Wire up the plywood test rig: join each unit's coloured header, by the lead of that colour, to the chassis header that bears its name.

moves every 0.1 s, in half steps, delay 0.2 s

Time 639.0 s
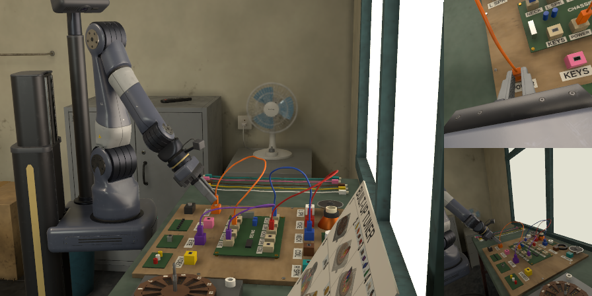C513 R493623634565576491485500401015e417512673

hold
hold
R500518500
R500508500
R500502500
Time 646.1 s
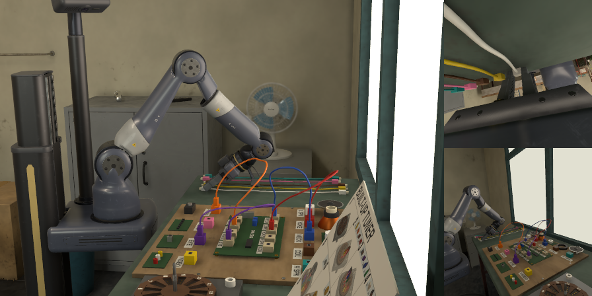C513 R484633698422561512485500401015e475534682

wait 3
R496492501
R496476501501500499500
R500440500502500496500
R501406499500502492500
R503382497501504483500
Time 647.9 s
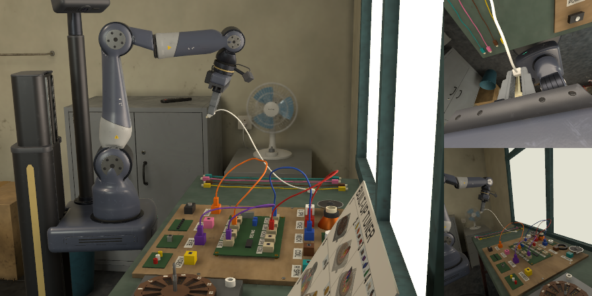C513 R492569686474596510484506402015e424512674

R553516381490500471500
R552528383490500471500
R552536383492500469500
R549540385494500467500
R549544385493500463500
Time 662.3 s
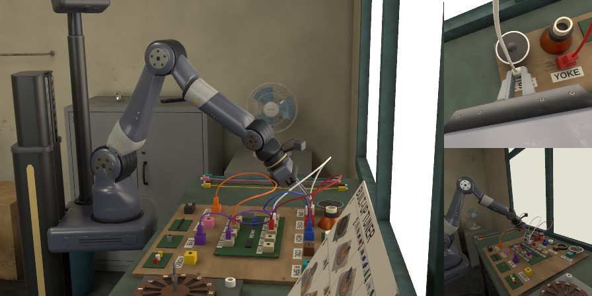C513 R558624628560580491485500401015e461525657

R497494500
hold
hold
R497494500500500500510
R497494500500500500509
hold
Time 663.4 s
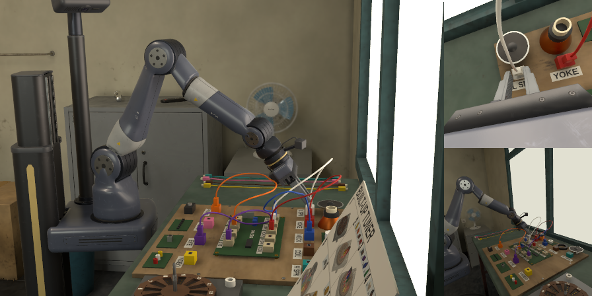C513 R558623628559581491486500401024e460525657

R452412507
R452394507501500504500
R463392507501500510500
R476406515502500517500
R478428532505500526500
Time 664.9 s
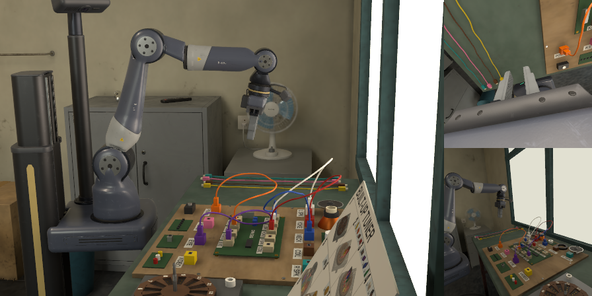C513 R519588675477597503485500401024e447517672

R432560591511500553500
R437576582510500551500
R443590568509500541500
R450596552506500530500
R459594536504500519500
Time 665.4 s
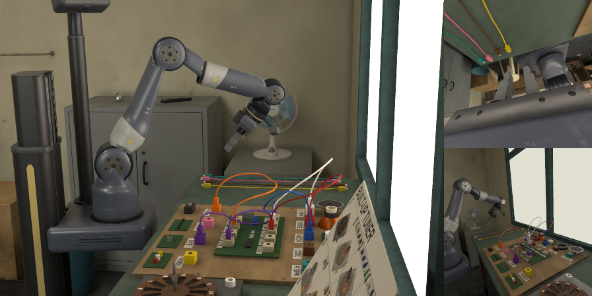C513 R501604700436576510485501401024e461524680

R470584520501500510500
R480566508500500508500
R487544504500498508500
R493524501
R497510500
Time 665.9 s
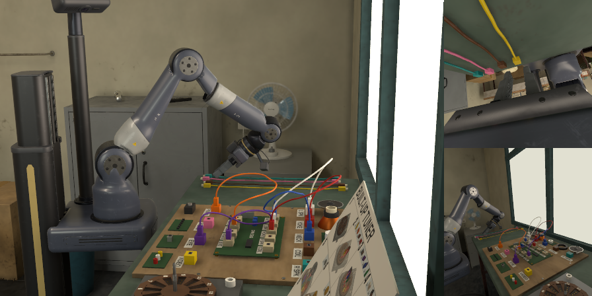C513 R492626707425565511485500401024e473532686

hold
hold
R493504498
R487508498501502499500
R480514499
R476518501
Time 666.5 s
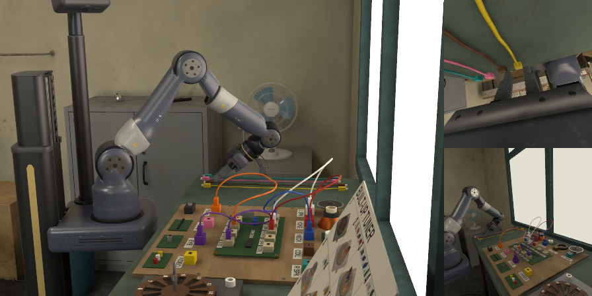C513 R492629707424564511486500401024e475534686

R477516502
R483512502
R487508501
hold
hold
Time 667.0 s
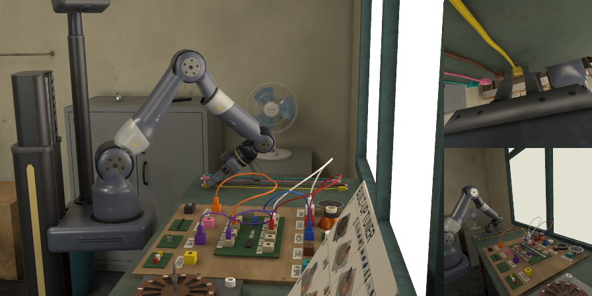C513 R486633707424564512485501401024e474534687

R499500499500500500476
hold
hold
hold
hold
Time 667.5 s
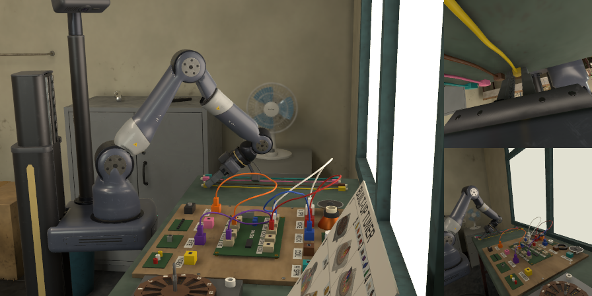C513 R486634707424564512485500401015e474534687

hold
R499492499
R499476499
R500444500500502494500
R501414499500502492500
R503392497500502486500
R509382497501504483500
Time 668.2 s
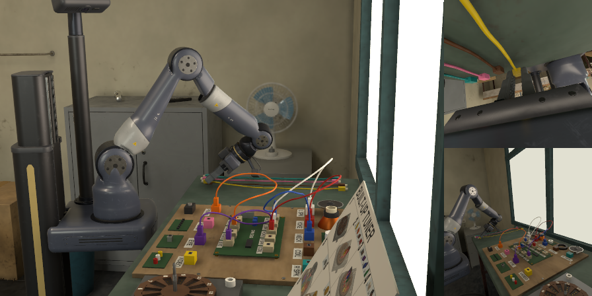C513 R486628708426566512485501401015e470530686

R509378497499504476500
R510376496499504470500
R510378493500502465500
R513384485498502463500
R515394464495502463500
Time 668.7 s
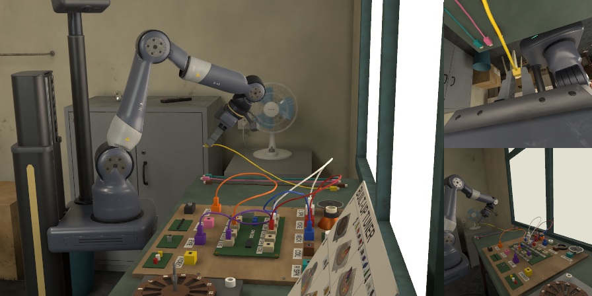C513 R488596707441580514482504402015e446517680

R516414438494500464500
R518438411493498466500
R519464392490498466500
R516486383488498467500
R515500379488498470500
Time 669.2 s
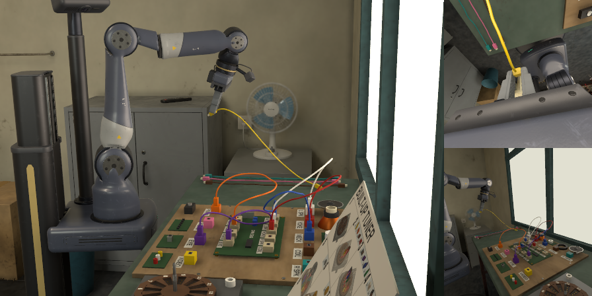C513 R493570694472595511483506402015e425512674

R515512379489500474500
R515522379489500477500
R513528380492500477500
R513530380494500473500
R512534379495500469500
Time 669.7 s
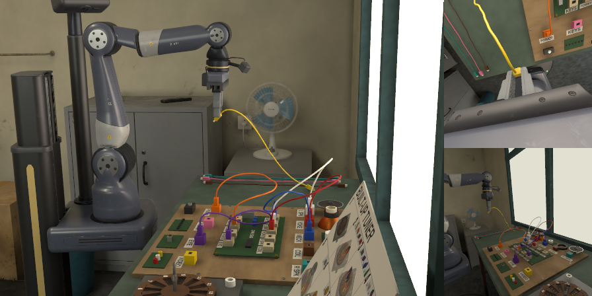C513 R497570661498600502485501401015e414512673

R512536382494500464500
R512538382493500463500
R512540382493500463500
R513542383494502464500
R513542383494502464500
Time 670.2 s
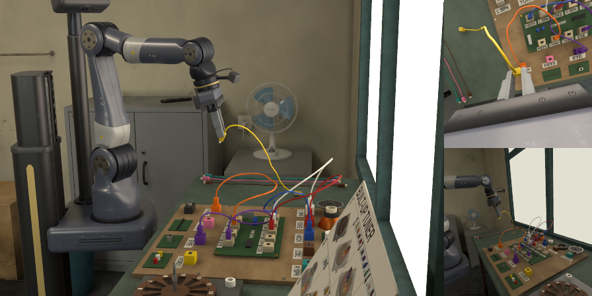C513 R499579629528596497486501401015e412512675

R512546382494500464500
R510550386495502469500
R510554391495502477500
R510560403496502484500
R508566435499502490500
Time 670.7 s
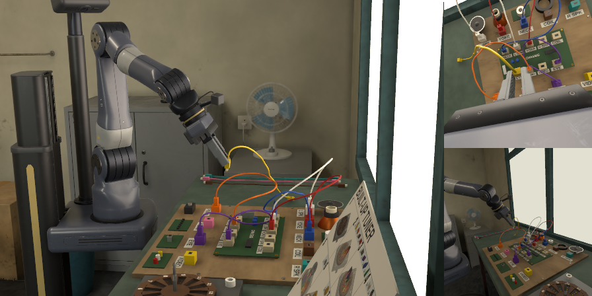C513 R502590597557582493486501401015e422512665

R504574466499500493500
R502578490
R500576500
R500564500
R500548500
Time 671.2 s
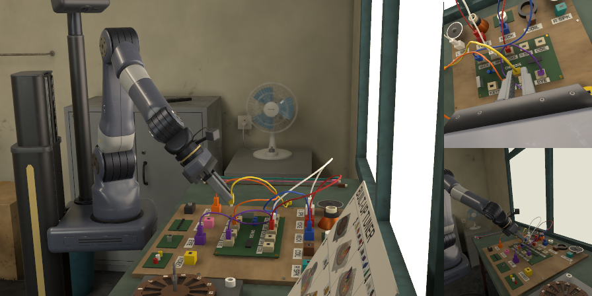C513 R504608582564576491486500401015e431516648

R499530501
R499514501
hold
hold
hold
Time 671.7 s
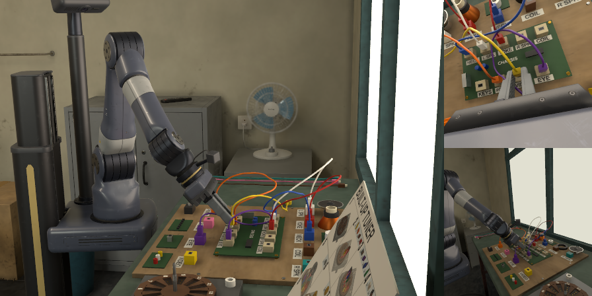C513 R504620582564576491486500401015e434519642

hold
hold
R501498501
hold
R501500501
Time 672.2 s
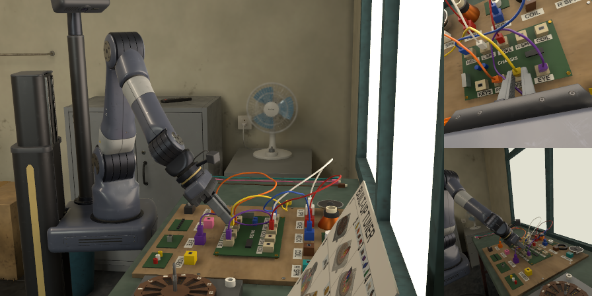C513 R504620582564576491486501401015e434519642

hold
hold
hold
R499504501
R497508503
R499510501
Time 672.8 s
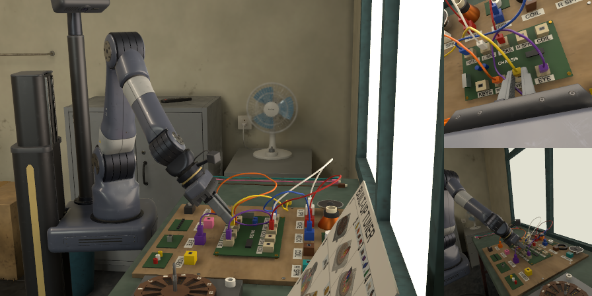C513 R504620582564576491486500401015e435519642

R499508501
R500508500
R499510499
R500516500
R500522500
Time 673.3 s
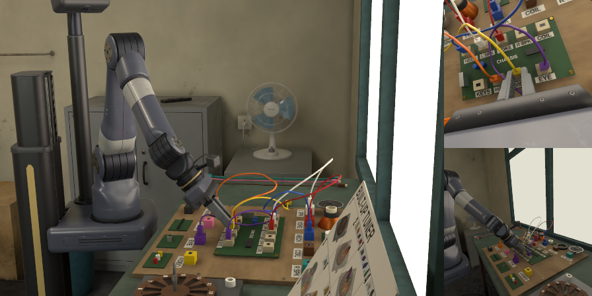C513 R504623583564576491486501401015e435520641

R500528500500500503500
R500528500
R499528501
hold
R499518501
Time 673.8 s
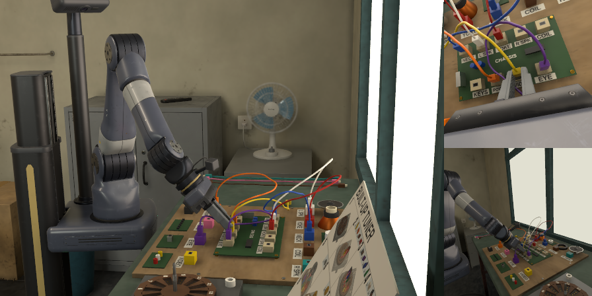C513 R504624583566575490486500401015e436520640

R499510501
R499502501
R499496501
hold
R499496501
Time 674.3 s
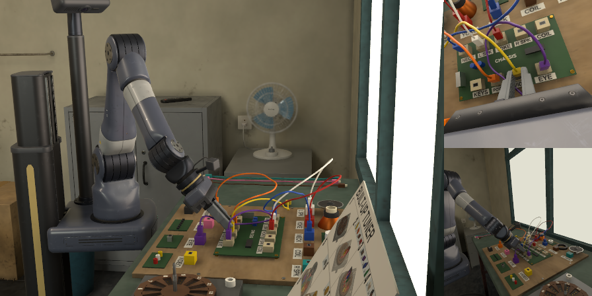C513 R504624583564576491486500401015e436520640

hold
hold
R499496501500500500510
R499496501500500500509
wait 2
R497496500
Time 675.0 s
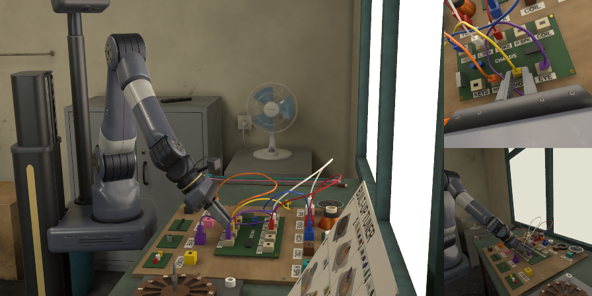C513 R504624583564577491486500401023e436520641

R490488501
R476466504
R457438507
R450412508503502500500
R452394507507504502500
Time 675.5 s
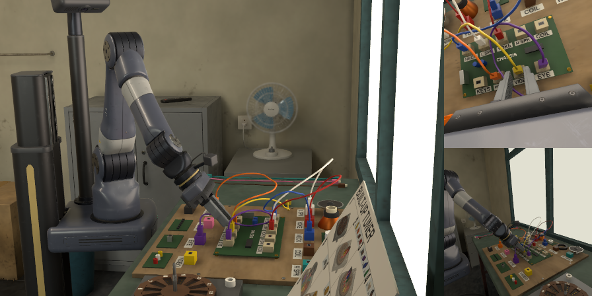C513 R501620583564577491485500401024e433518643

R470396509514508503500
R492406515524512508500
R522430532535520511500
R548452554543528514500
R563470573550534518500
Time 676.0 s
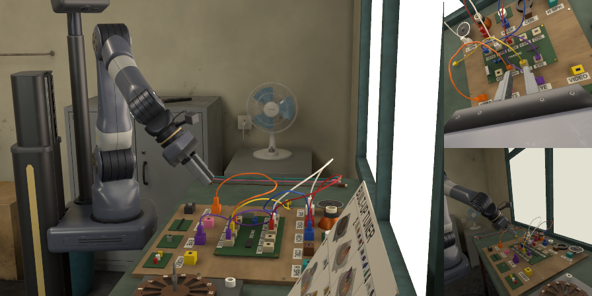C513 R492594586561579495479510403024e423513658

R571484581554538523500
R575494586554540526500
R575502589553542530500
R575508589550542533500
R574512587548544537500
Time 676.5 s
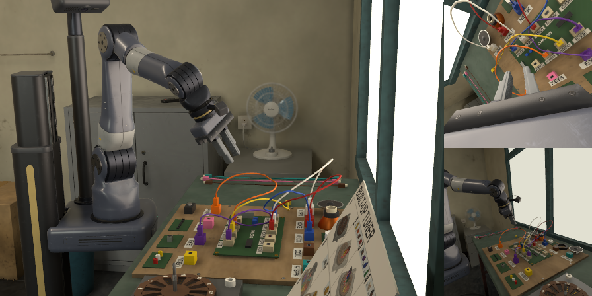C513 R509586605547587516445543428024e429514658

R572518586546544540500
R571528587543544542500
R567540583538542544500
R564552580535542546500
R557568575531538545500
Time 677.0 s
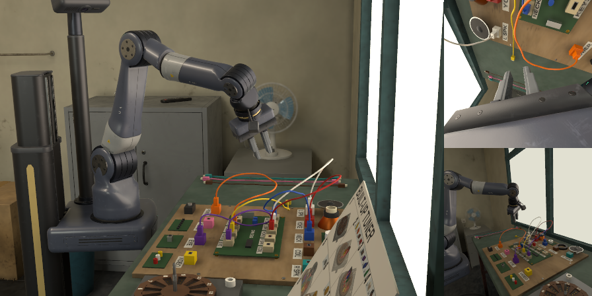C513 R529591629526588540410537478024e446519652

R549584569523530539500
R538592555513520526500
R524590540507510510500
R512578527503504503500
R505558514
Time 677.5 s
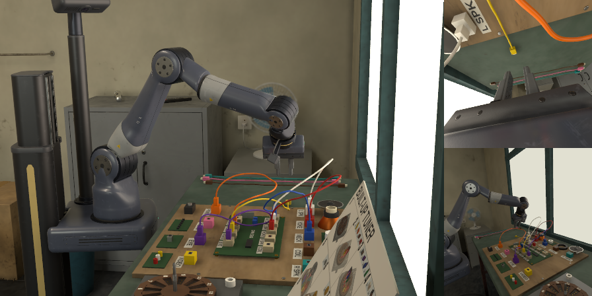C513 R544611648508583555401501513024e468531649

R501538507
R498520504
R499506501
hold
hold
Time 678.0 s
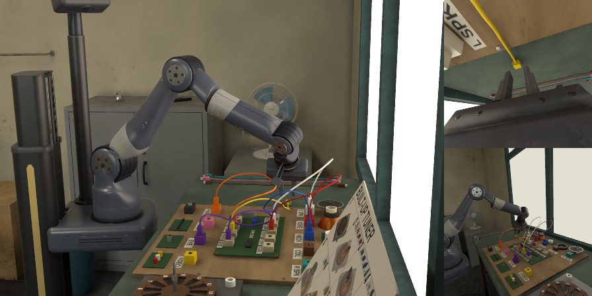C513 R546626653508582556401499514024e474536649

hold
hold
R497498500
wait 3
R500506500501500499500
R501514504
R502520511
R502524517
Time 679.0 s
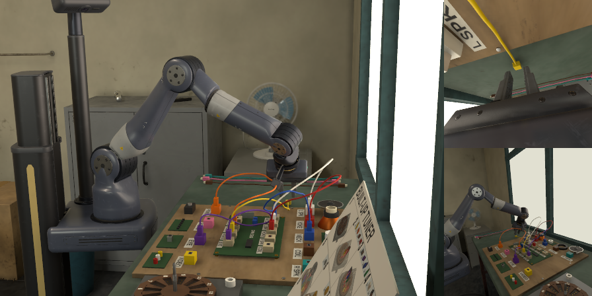C513 R546627653508582556401500514024e474536649

R501524516
R501518513
R500510508
R498504504
hold
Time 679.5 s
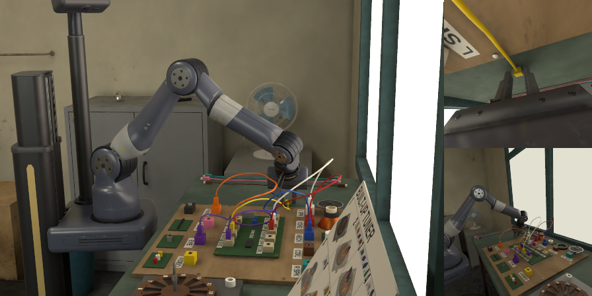C513 R547633656508582556401500514024e476538649

hold
R499498501500500500476
hold
hold
R499498499
hold
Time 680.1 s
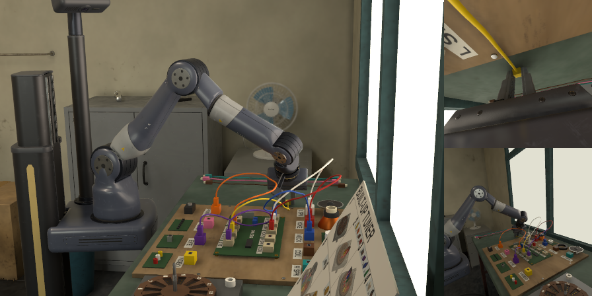C513 R547633657508582556401500514015e476538650

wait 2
R499490501
R499476501
R499442499
R499410499500498497500
R497390500497496494500
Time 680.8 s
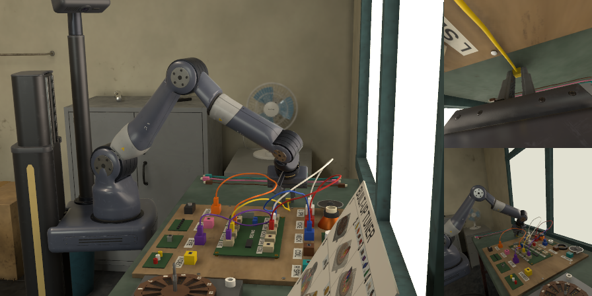C513 R547631657508582556401500514015e476537650

R497384500496494490500
R493390493495490486500
R484410480492486483500
R469428452487482474500
R454440425481478468500
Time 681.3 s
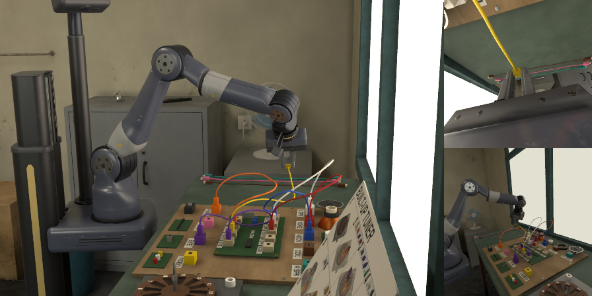C513 R547603656512583554401508510015e465528654

R445454409478476465500
R439466401474472464500
R435474396471472464500
R435480396470472465500
R435484396468470467500
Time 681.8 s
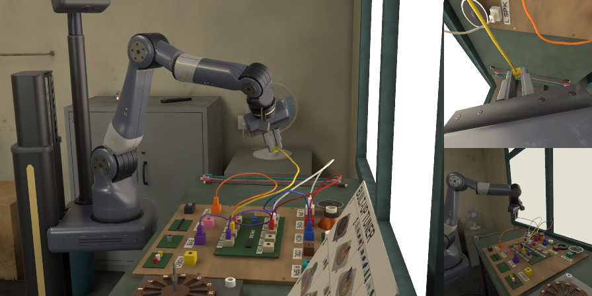C513 R534588636527586543408536485015e448520654

R435486396467470471500
R435490393464472471500
R435492393463472472500
R437494395461472473500
R437494395460472475500
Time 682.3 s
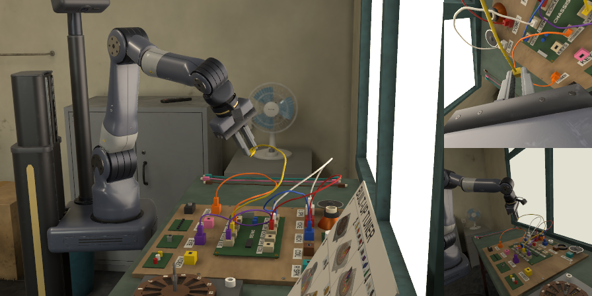C513 R516583607544586527432552448015e435516653

R437496395460474478500
R437500395458474479500
R437504395455474482500
R437508395455476482500
R438516399458478485500
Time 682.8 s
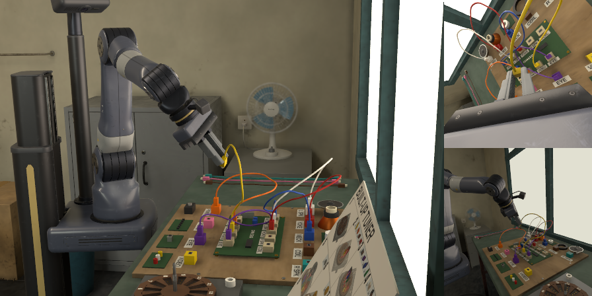C513 R498582578559580509461538416015e429516647

R443526405461482488500
R458538429469486491500
R473554454479492495500
R488578478486494497500
R496594496490496498500
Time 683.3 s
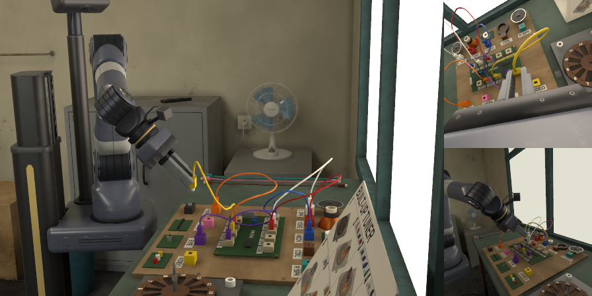C513 R482589552569572493482508402015e425521634

R499594501494498500500
R501586501497500500500
R501568501
R500550503
R499528501
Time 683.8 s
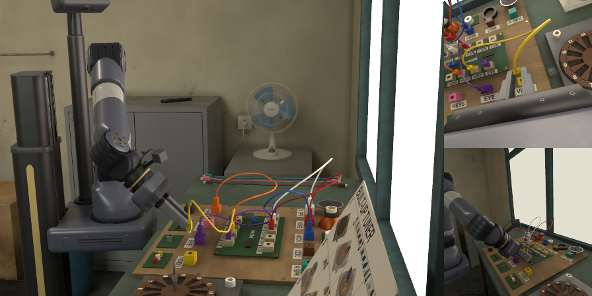C513 R480612548571570490485501401015e426526625

R499512501
R501502501
hold
hold
hold
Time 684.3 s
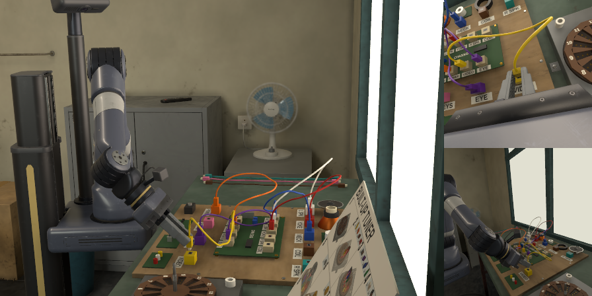C513 R480620549571570490485501401015e426528622

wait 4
R501504504
R501510507499498501500
R500510506
R500508503
R500508500
